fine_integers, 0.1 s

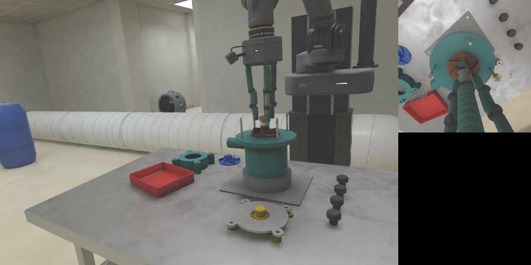R 520 -48 966, 0 1 -100, -6 100 1, 35. Camera 1204 192 1104, -81 -54 -23, -54 84 -9
51997,-4755,96634,928,-31379,-91,3474

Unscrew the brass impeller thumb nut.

51991,-4752,96641,1817,-31338,-90,1777
